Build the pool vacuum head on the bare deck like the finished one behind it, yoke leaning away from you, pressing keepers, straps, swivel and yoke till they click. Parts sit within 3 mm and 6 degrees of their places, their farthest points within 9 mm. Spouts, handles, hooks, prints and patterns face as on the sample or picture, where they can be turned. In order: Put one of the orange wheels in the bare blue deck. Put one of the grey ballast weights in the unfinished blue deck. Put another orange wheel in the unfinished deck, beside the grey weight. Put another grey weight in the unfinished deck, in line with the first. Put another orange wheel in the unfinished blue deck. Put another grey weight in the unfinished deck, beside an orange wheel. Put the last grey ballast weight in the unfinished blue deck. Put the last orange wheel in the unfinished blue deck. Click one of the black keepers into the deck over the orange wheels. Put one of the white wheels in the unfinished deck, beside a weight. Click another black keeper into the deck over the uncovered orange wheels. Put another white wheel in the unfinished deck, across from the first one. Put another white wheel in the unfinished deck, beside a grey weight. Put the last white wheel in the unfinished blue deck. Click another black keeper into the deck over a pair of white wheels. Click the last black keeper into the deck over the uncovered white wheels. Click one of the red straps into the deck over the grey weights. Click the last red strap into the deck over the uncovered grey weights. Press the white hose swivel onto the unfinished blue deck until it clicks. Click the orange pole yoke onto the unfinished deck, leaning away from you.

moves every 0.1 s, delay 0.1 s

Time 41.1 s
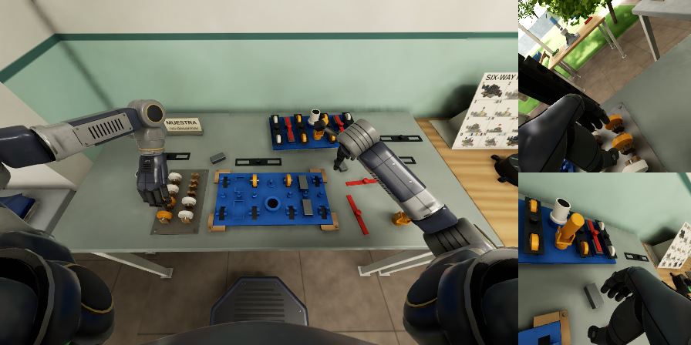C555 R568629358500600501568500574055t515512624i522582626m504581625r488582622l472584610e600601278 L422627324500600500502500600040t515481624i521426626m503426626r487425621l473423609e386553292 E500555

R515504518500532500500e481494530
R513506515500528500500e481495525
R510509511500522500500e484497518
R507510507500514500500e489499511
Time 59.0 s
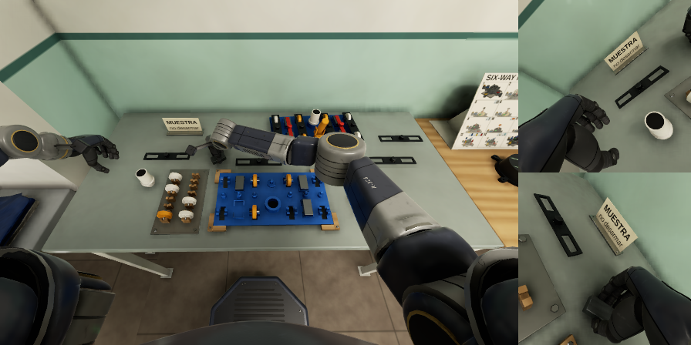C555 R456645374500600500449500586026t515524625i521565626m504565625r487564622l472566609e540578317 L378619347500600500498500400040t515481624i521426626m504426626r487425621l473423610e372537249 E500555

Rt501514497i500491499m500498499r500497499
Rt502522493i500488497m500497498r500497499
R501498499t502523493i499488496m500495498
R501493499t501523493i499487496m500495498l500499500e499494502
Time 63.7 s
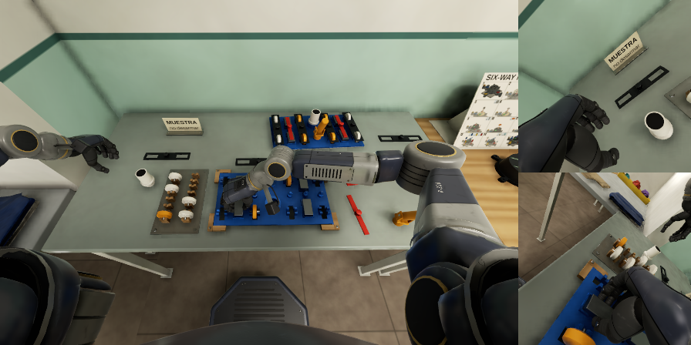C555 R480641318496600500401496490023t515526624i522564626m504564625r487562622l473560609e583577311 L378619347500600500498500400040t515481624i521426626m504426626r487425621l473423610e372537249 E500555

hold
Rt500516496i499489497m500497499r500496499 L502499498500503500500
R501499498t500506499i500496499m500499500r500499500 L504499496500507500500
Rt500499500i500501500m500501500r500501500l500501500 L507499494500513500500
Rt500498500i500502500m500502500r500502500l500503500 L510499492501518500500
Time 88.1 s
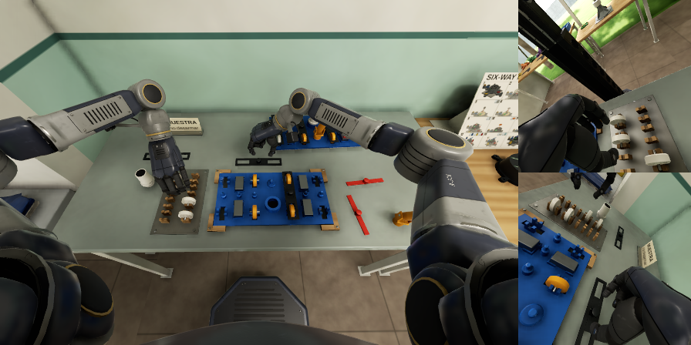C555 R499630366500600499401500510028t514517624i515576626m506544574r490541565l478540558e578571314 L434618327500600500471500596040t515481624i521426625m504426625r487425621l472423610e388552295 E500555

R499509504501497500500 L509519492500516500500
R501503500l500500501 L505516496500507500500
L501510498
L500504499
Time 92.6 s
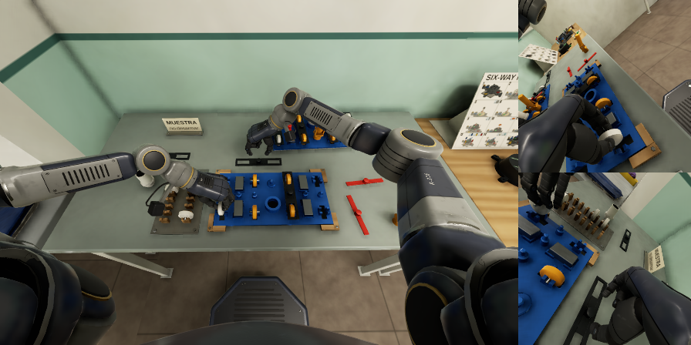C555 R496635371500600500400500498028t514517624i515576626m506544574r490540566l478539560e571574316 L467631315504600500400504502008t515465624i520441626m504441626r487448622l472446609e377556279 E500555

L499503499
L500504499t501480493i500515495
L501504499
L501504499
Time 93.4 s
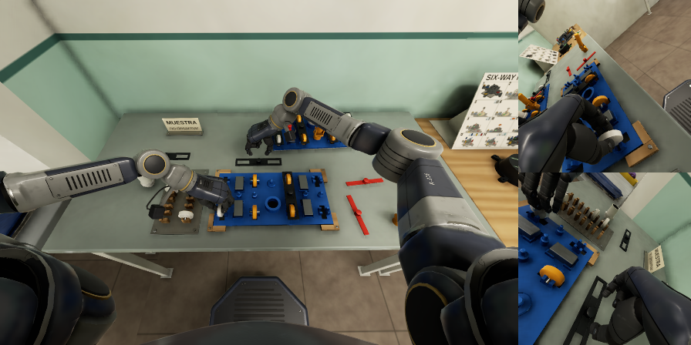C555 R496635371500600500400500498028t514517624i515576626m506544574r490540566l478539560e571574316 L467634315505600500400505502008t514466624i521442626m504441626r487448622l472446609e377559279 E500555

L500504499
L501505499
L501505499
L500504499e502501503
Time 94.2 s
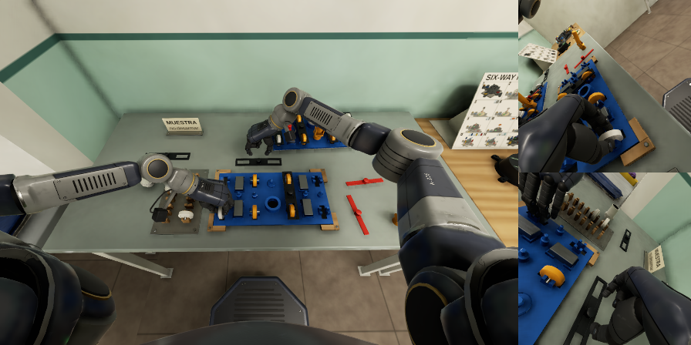C555 R496635371500600500400500498028t514517624i515576626m506544574r490540566l478539560e571574316 L467638315505600500400505502008t514465624i521442626m504442625r487448622l472446609e378561279 E500555

Lt503479492i499514494
hold
R501501499t501505500i500494500 L501499499t501489497i499507498m500504499
R501503499 L500498499t499500500i499500500m500501500
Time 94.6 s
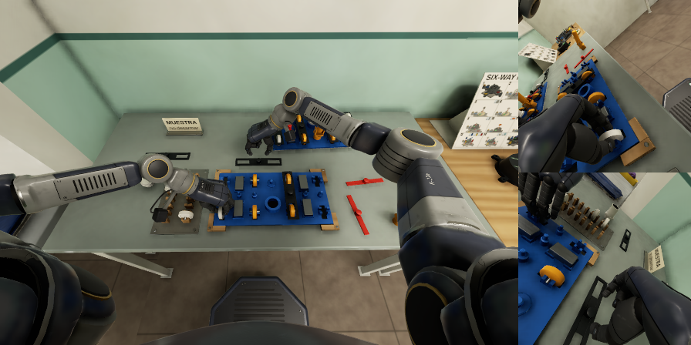C555 R496635371500600500400500498028t514517624i515576626m506544574r490540566l478539560e571574316 L467638315505600500400505502008t514465624i522442626m504442626r487448622l472446609e378561279 E500555

R501506499t500505500i500494500 Lt500502500i500499500m500499500r500498500l500498500
R500510499t500504500i500494500 Lt500503500i500498500m500497500r500497500l500497500
R500513499t500504500i500494500 L501499499t500503500i500497500m500496500r500495500l500495500
R500514500t500504500i500493500 L501498499t500506499i500492499m500493499r500488500l500492500
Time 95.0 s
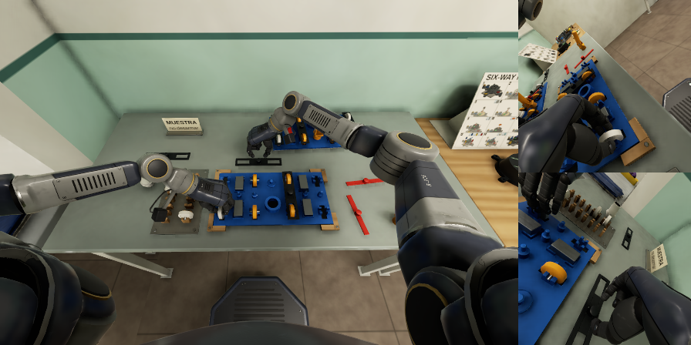C555 R496638371500600500400500498019t515522624i515569626m506544574r490540566l478539560e571576315 L467638315505600500400505502013t514468625i521440626m504440626r487446622l472445609e378561279 E500555

R501513500t500504500i500493500 L501495499t501512499i500486499m500487499r500484500l500481500
R501511499t500504500i501493500 L500491498t501510500
R501507498t500504500i501493500 L498483499501498500500r500490500
Rt500505500i501493500 L494472500501496500500i500499500l500496500e494482490
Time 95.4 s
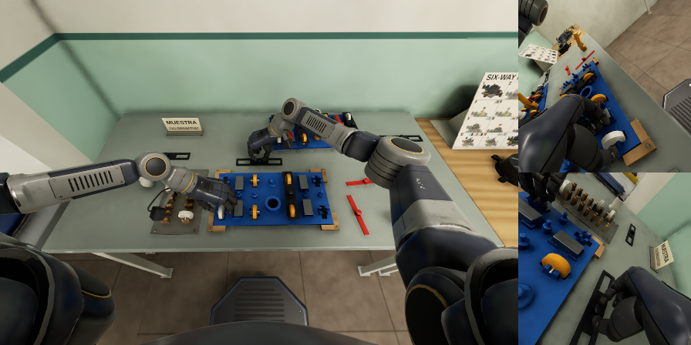C555 R496644371500600500400500498009t515528624i516560626m506544574r490540566l478539560e569579315 L467635314505600500400505502038t515479624i521426625m504426625r487430622l472426609e377560279 E500555

Rt500501500i500497499 L482467503500491500500e491478478
Rt501505499i501494498m500500499r500500499l501500499 L465469507499482500500e486478460
R501500499t501507498i501493497m500500497r500500497l501500497 L452477510499475500500e486480449
Rt500509498i501492498 L445487511500472501500e491484449
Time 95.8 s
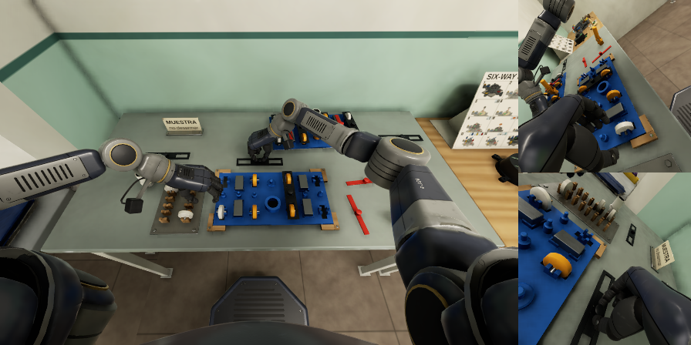C555 R496644371500600500400500498007t515528625i516557626m506544574r490540566l479539559e569579315 L455622317505600501402505481040t515481624i521426625m504425625r487425622l472424609e373551267 E500555

R500496499t500507498i501493498m500500497r500500497l500500497 L443495513500471501500e495488454
R501491499t500505499i501494499m500500497r500500497 L442498514499470501500e499489462
R501481497500498500500i501494498m500500497l500501498 L442499513499470501500e502489469
R501469493500493500500t501506499r500501498e504483504 L443500512499471501500e503488475
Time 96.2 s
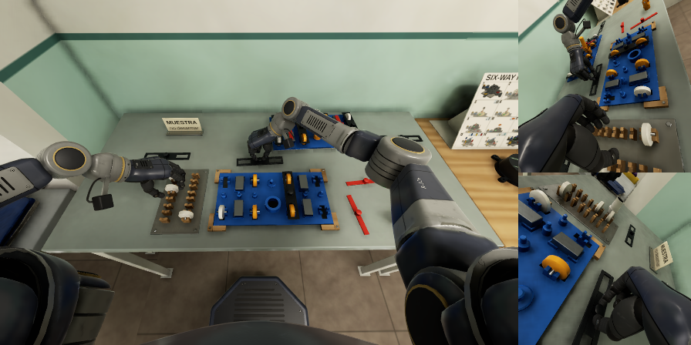C555 R497643371500600500400500498007t515529624i516557626m506544570r490540562l479540556e569578315 L433620322503600502417504445040t515481625i521426625m504425625r487425622l472424609e371545246 E500555

R500463486500485500500e501481505 L443500512499471501500e504486483
R499467476500475500500e495485505 L442500513500470501500e505484491
R498476470500468500500e489489506 L443499513500470501500
R498485469500465500500e485492505 L444499512499471501500e503488500
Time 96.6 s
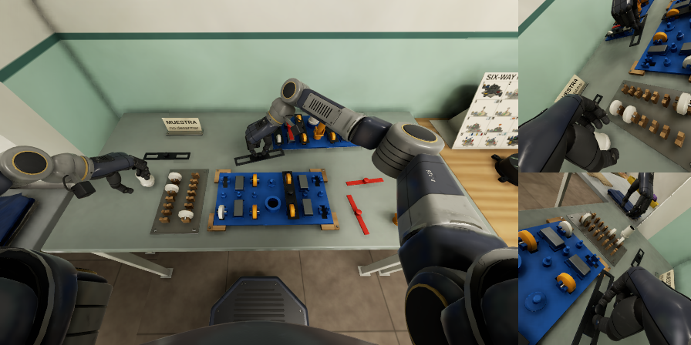C555 R496628363500600500405500469007t515528625i516557626m506544568r490541560l479541555e570571317 L403620329502600502455502411040t515481625i521426625m504425625r487425622l472424609e372539237 E500555

R498492469499465500500e482495505 L449499511499474501500e501495503
R498496468499465500500t501507498i501494498e481497505 L458499509499478501500e500499504
R498499468500465500500t501508498i501493498m500500499l500500499e482498504 L470499507500484501500e499501505
R498500468500465500500m500500498r500501499e482498503 L481499504500490501500
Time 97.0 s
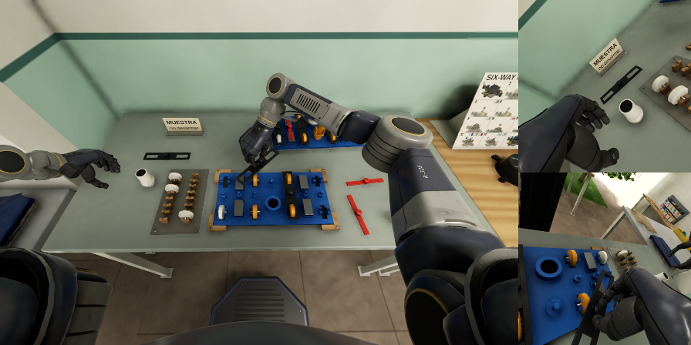C555 R495625352500600500429500429007t515529625i516557626m506544568r490541560l479541555e565569319 L384620333501600500488501401040t515481625i521426625m504425625r487425622l472424609e373536237 E500555

R499502468499466500500i501492498r500501498l500500499e480498504 L490499501500494501500
R499504469499466500500t501505499i501494498
R499506472500469500500r499500500
R499510476500475500500m500500501l501500501
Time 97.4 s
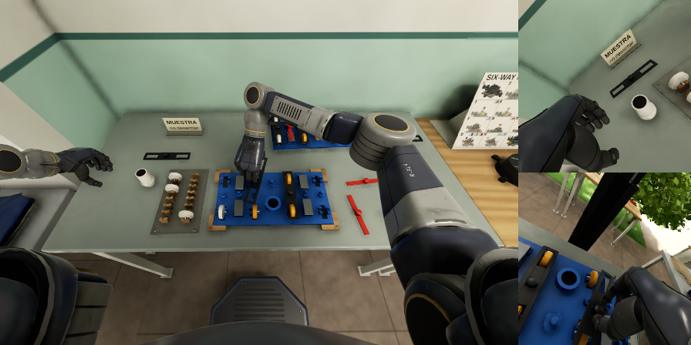C555 R494626338500600500475500403007t515529624i516557626m507544567r490542559l478541554e558568320 L378620335500600501498501400040t515481625i521426625m504425625r487425622l472424609e373535238 E500555

R500513483500483500500t500506499
R500513492500492500500
R501510498e496501500
hold
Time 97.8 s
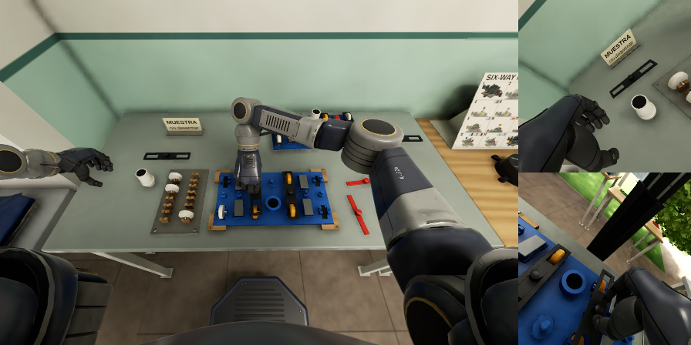C555 R493631331500600500502500400007t515528625i516557626m507544567r489542560l479541554e554571320 L378620335500600501498501400040t515481625i521426625m504425625r487425622l472424609e373535238 E500555

R501500499
L501499499
R501499499500500500500
R500499498500501499500
R498499496501503499500
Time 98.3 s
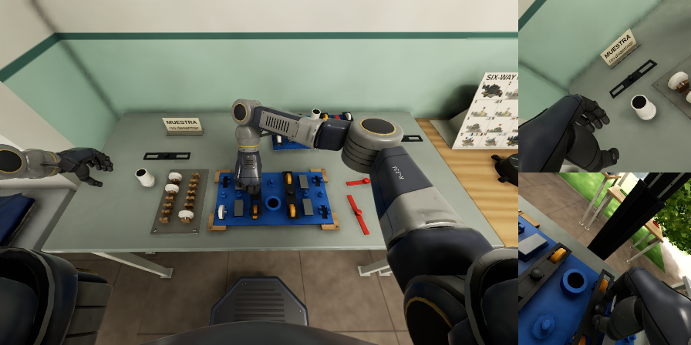C555 R494632331500600500502500400007t515528625i516557626m507544567r489542560l479541554e553570320 L378620335500600501498501400040t515481625i521426625m504425625r487425622l472424609e373535238 E500555

R498500495502504500500
R500503496
R501504498
R501505499
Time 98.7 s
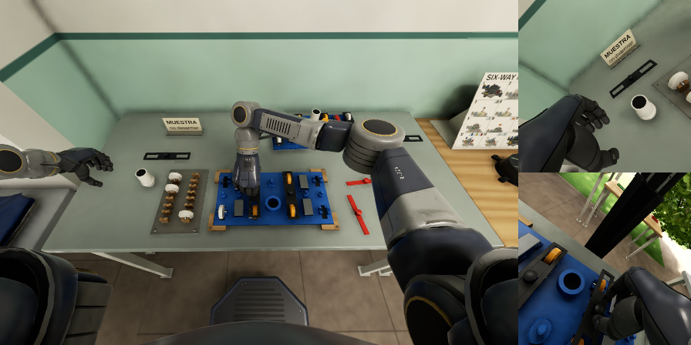C555 R493633330501600502498502400007t515528625i516557626m507544567r489542560l479541554e554571320 L378620335500600501498501400040t515481625i521426625m504425625r487425622l472424609e373535238 E500555

R501505499
R501505499
R501505499
R501505499
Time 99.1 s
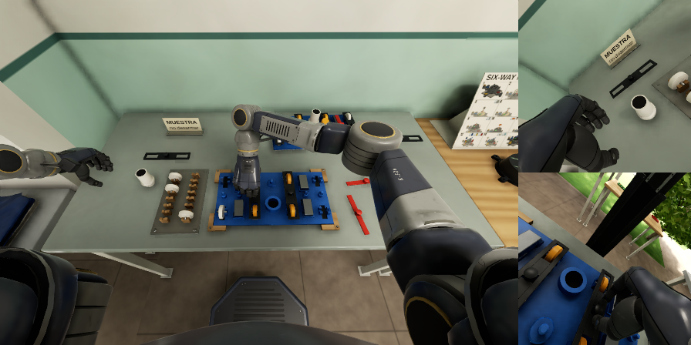C555 R493635330501600502498502400007t515528625i516557626m507544567r489542560l479541554e554572319 L378620335500600501498501400040t515481625i521426625m504425625r487425622l472424609e373535238 E500555

R501505499
R501505499
R501505499
R501507499i501496499m500500501r500499501
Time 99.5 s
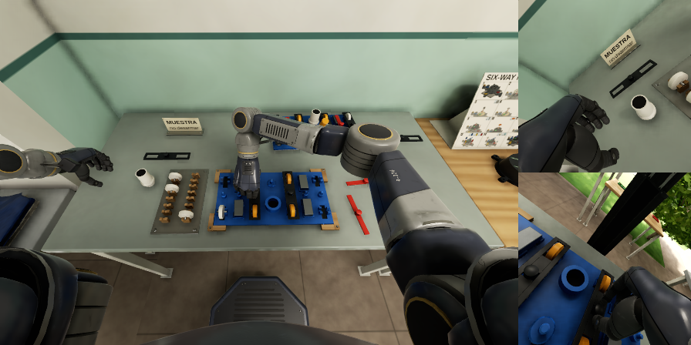C555 R493637330500600502498502400007t515528625i516556626m507544567r489542560l479541554e554573319 L378620335500600501498501400040t515481625i521426625m504425625r487425622l472424609e373535238 E500555

R501509499
R501511500
R502514500t500508498i501494498m500500499
R502516500i501493498r500501499l500500499
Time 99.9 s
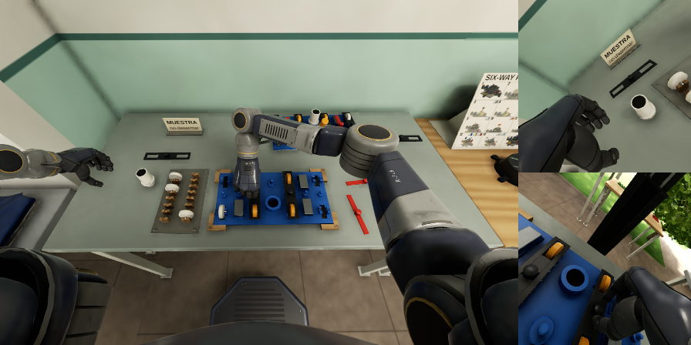C555 R492638330500600502498502400007t515528625i516556625m507544568r490541561l479541555e553574320 L378620335500600501498501400040t515481625i521426625m504425625r487425622l472424609e373535239 E500555

R502518500t500509498m500500498r500501498
R502520501
R501500501500500500500l500500499
Rm500500499
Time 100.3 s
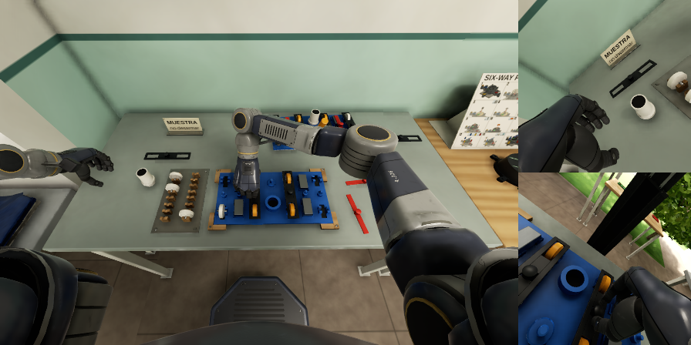C555 R492638331501600502498502400008t515526625i517554625m507544566r490542559l478541554e553574321 L378620336500600501498501400040t515481625i521426625m504425625r487425622l472424609e373535240 E500555

hold
R501501499
hold
hold
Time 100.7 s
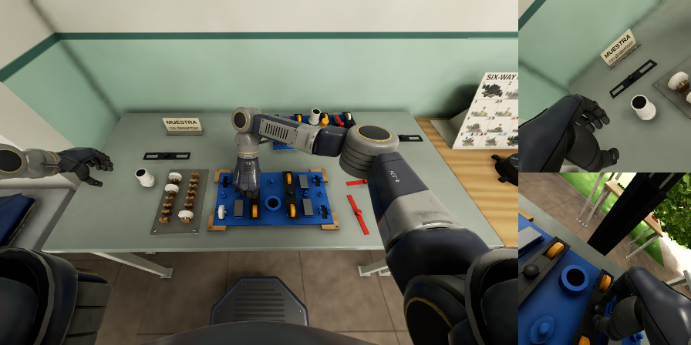C555 R492637330500600501498501400007t515528625i516556626m507544566r490542559l478541553e553574319 L378620335500600501498501400040t515481625i521426625m504425625r487425622l472424609e373535238 E500555

R501499499
hold
hold
hold
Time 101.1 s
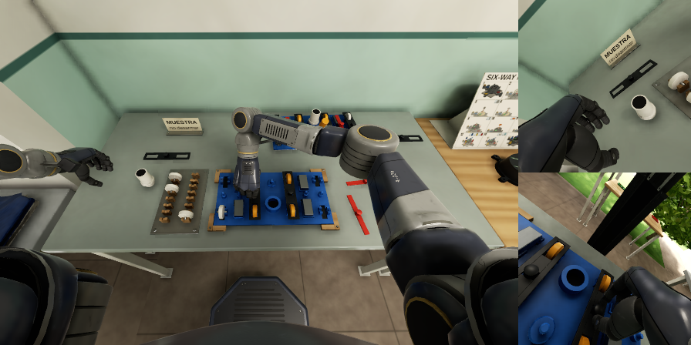C555 R493637330500600501498501400007t515528625i516556626m507544566r490542559l478541553e553574319 L378620335500600500498500400040t515481625i521426625m504425625r487425622l472424609e373535238 E500555

R501500499t501506499i501494498 L503499498500503500500
Rt500502499i500498499 L506499497500507500500
R501500499501500499500t500499500i500501500 L509500496500512500500
Rt500498500i500502500 L513500494500518500500
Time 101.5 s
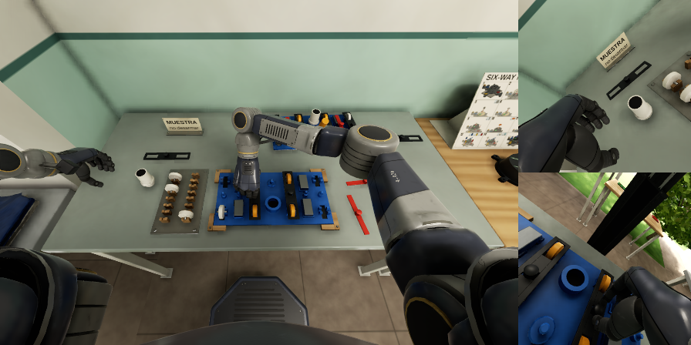C555 R493637330501600501498501400008t515527625i516556626m507544566r490542559l478541553e553574319 L379620334500600500491500400040t515481625i521426625m504425625r487425622l472424609e373537237 E500555

R501500499500500500500t500497500i500503500 L517499493500525500500
R501499499t500496500i499505500 L521499491500530500500e497528499
R501494499t500491500i499517500m500499503r500500502l500499502 L523499491500532500500e497523505
R502487499t500489500i499520500m500498504l501499504 L524499491500533500500e497520510
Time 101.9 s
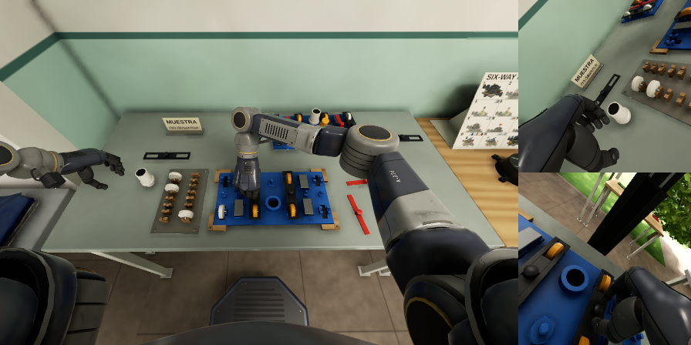C555 R493637330501600502498502400014t515523625i516561626m507544566r490542559l478540553e554574319 L387620331500600500453500412040t515481625i521426625m504425625r487425622l472424609e371549234 E500555

R503477499500501500500t500494500i499514500m500498504 L523500491500533500500e497516516
R507467499500503500500t500499500i500505500m500501505r500500502l501500504 L523501491500533500500e498513518
R520459501500509500500m500501504r500500502l500500502 L523498491500533500500e498507522
R535460503500516500500i500499500r500500502l500500502e544484495 L524498491500534500500e498505524
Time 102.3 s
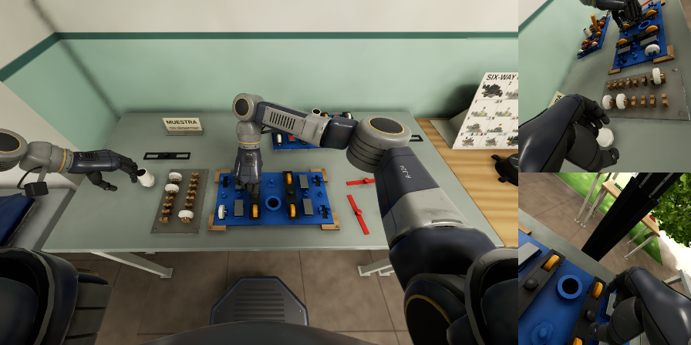C555 R494627330501600502496502400029t515516625i515578626m507542571r490542561l479539557e556570320 L396620328500600500420500441040t515481625i521426625m504425625r487425622l472424609e370556239 E500555

R549470504500522501500m500500502r500500502 L524499491500533500500e500506527
R557481506500526501500r500500502 L524499491500533500500e501503528
R560492506499528500500 L523500490500533501500e502502530
R560497506500529500500r500499501 L522500490500533501500e503500530
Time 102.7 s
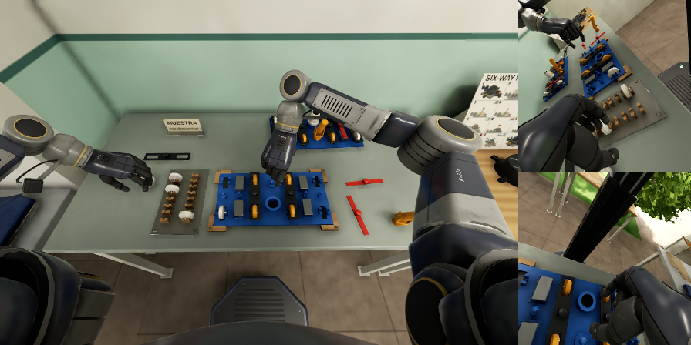C555 R516614333501600502460502409028t515517625i515577626m507543574r490542564l478539559e580566314 L407620324500600500400501495040t515481625i521426625m504425625r487425622l472424609e370559250 E500555

R560499506500529500500r500499501 L522500491500533500500e504499529
R560499506500529500500 L523499491500533500500e506497532
R560499506500528500500r500499501 L523499491500533500500e507498531
R560499506500528501500 L523499491499532500500e509499532
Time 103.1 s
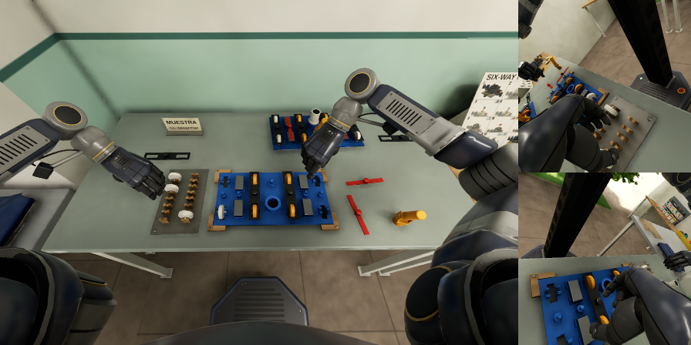C555 R539613335501600501428502431028t515517625i515577626m507543574r490541565l478539559e603567298 L416620321500600501408500539040t515481625i521426625m504425625r487425622l472424609e371557262 E500555

R560499507500529501500 L523500491499532500500
R560499506500529500500e521501462 L522500491500533500500e512499531
R560500506500528500500e517499465 L522501491500533500500e515497530
R560500506501528500500e513499469 L522502490500532500500e514498532
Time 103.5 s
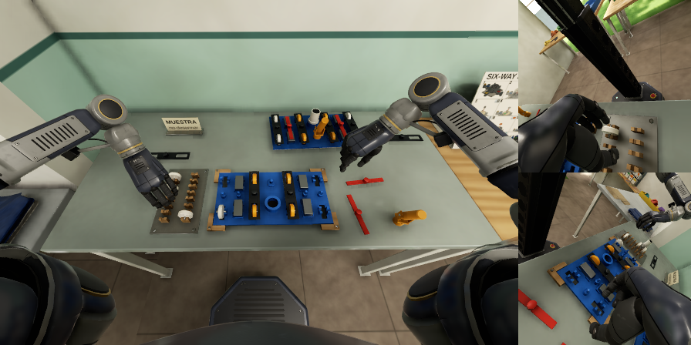C555 R569613339500600501403500474028t515517625i515577626m507543574r490540566l478539559e616568279 L427620317500600500444500583040t515481625i521426625m504425625r487425622l472424609e375557275 E500555

R559500506500528500500e510500473 L522503491500532500500e517492531
R556499506500527499500e507499479 L521505491500531500500e520487531
R547499505500523499500e505499484 L517508493500526500500e517493527
R537499504501518500500e503499489 L513511494500520500500e515502518
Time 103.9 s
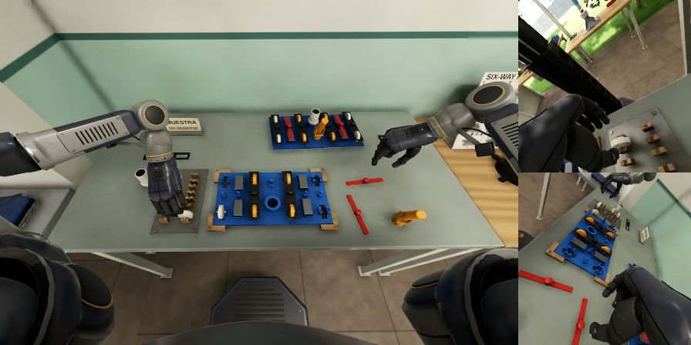C555 R595613342500600500401500516028t515517625i515577626m507543574r490540566l478539559e620568267 L436622313500600500488500599040t515481625i521426625m504425625r487425622l472424609e383553289 E500555

R525499502501512500500 L506513496500511500500
R514498501500507499500 L501512498
R505499500500503499500 L499507499
R501499499
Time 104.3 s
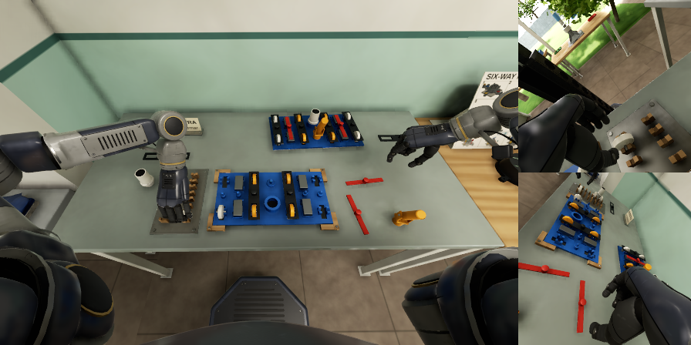C555 R604613343500600501405500532028t515517625i515577626m507543574r490540566l478539559e621568263 L439626312500600500503500600040t515481625i521426625m504425625r487425622l472424609e386555294 E500555

hold
R499499499500500500500
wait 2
R498499499
R497499499 L498500499
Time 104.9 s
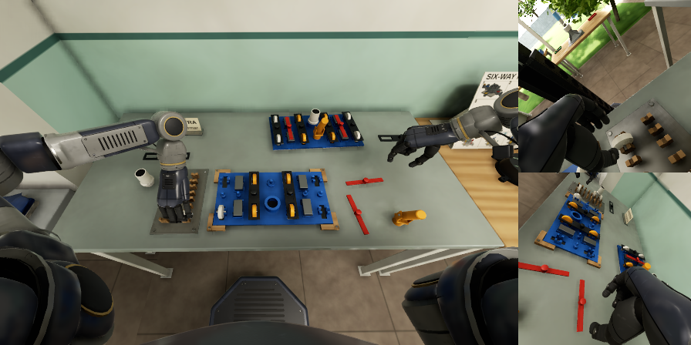C555 R605613344500600501405500532028t515517625i515577626m507543574r490540566l478539559e622568263 L439627312500600500502500600040t515481625i521426625m504425625r487425622l472424609e387556294 E500555

hold
hold
hold
L499502499t500494500i500505500m500505500r500505500l500504500
L499505500
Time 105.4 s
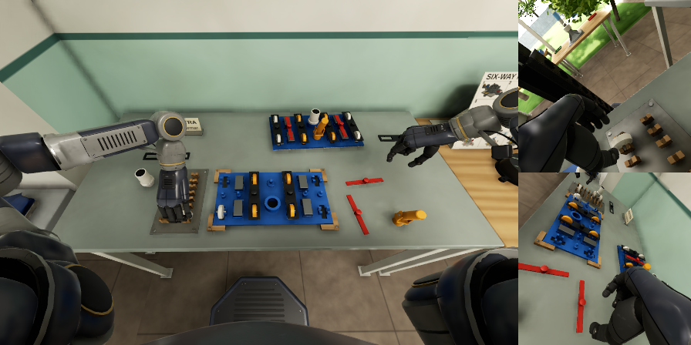C555 R604613344500600501405500532028t515517625i515577626m507543574r490540566l478539559e622568263 L438627312500600500502500600040t515481625i521426625m504425625r487425622l472424609e386556294 E500555

L499509500t500494500i500505500m500505500r500505500l500504500
L499512500t500495500i500505500m500505500r500505500l500505500
L499514500500501500500t500496500i500505500m500505500r500505500l501505500
L499515499t500495500i500505500m500505500r500505500l501506500e503507503
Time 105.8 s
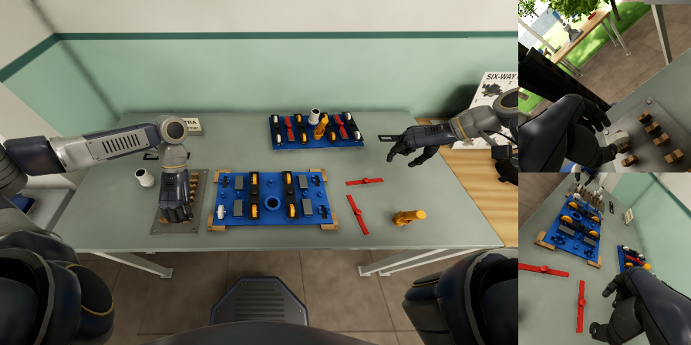C555 R604613344500600501405500532028t515517625i515577626m507543574r490540566l478539559e622568263 L438631313500600500502500600026t515474625i521432625m504432625r487432622l472429610e387558294 E500555

L499513499t500496500i500505500m500505500r500505500l500506500e502505502
L499509499t500496500i500505500m500505500r500505500l500505500e501503501
L500504499t500495500i500505500m500505500r500505500l500506500
L500501499t500495500i500505500m500505500r500505500l500506500
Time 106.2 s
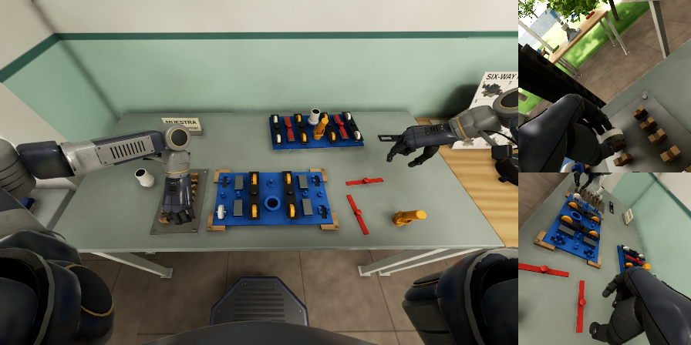C555 R604613344500600501405500532028t515517625i515577626m507543574r490540566l478539559e622568263 L438637313500600500503500600015t515468625i521439625m504438625r487438622l472436610e388560295 E500555

Lt499500500i500501500m500505500r500505500l500506500
Lt500494498i499503499m500501499r500505500
Lt501486495i499507497m500502498
L499499499t502478492i499511496m501504497
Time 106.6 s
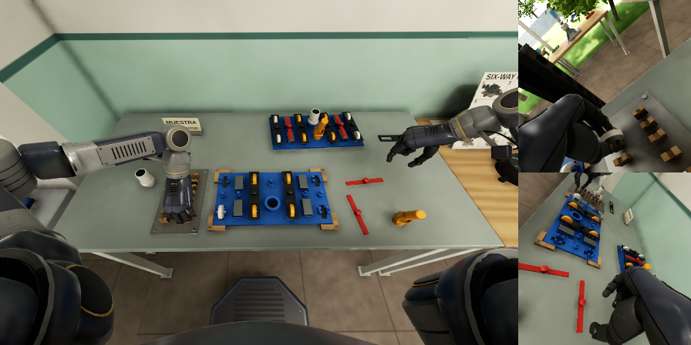C555 R604613344500600501405500532028t515517625i515577626m507543574r490540566l478539559e622568263 L438637313500600500503500600011t515467625i521441626m504442626r487445622l472443610e388561295 E500555

L499494499t502479492i500512496m501506498
L500487499500499500500m500506497
L503478502500494500500i499513495m500507497
L507472508500488500500e499487500
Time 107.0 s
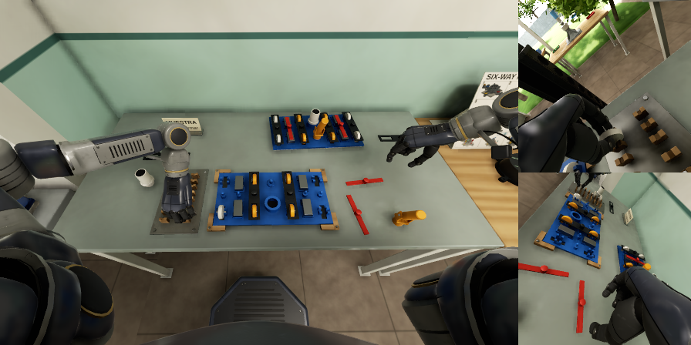C555 R604613344500600501405500532028t515517625i515577626m507543574r490540566l478539559e622568263 L438634313500600500502500600009t516464624i522440626m504440625r487446622l472444610e387560295 E500555

L513476515500479499500e501490502
L518484520500471499500
L520491523499467500500
L521495524499466500500e501505501
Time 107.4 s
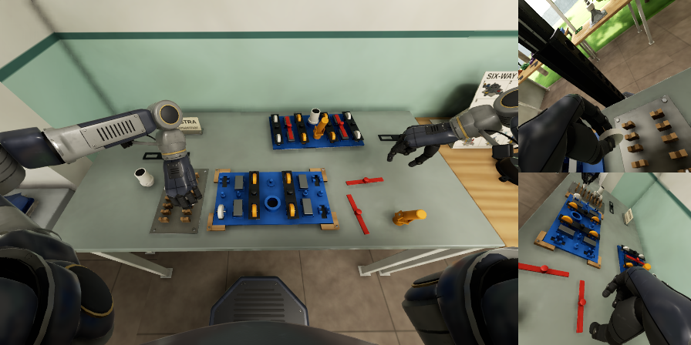C555 R604612344500600501405500532028t515517625i515577626m507543574r490540566l478539559e622568263 L444624319501600500472500596008t515464624i520441626m504441625r487446622l472444610e387556295 E500555

L521498524500465499500e501503501
L521499523500465499500e500505500
L520500523500466499500e498507497
L520501523500466499500e497505496
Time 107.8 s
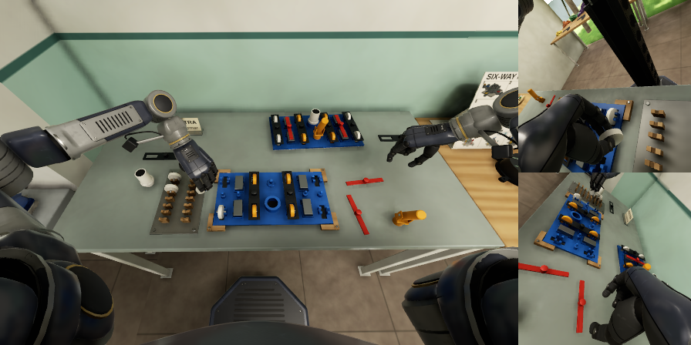C555 R604613344500600501405500532028t515517625i515577626m507543574r490540566l478539559e622568263 L452623329501600498432502573008t515464624i520441626m504441625r487446622l472444610e388558295 E500555

L520503523501466499500e498503497
L520506521501467499500e500502500
L517509519501472499500
L513512514500478499500
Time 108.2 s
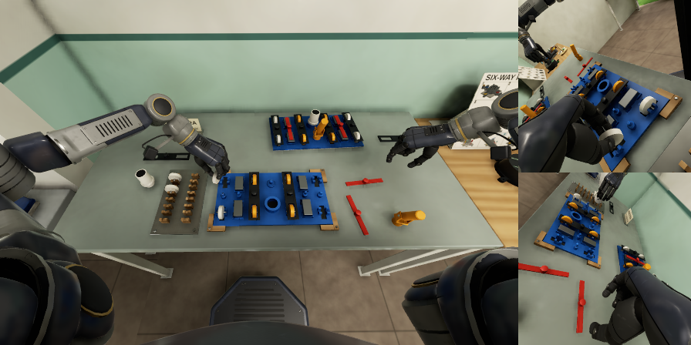C555 R604613344501600501405500532028t515517625i515577626m507543574r490540566l478539559e622568263 L463625341503600499403503523008t515464624i520441626m504441625r487446622l472444610e387560294 E500555

L507513507500487500500
L502512501
L500507498
L499502498
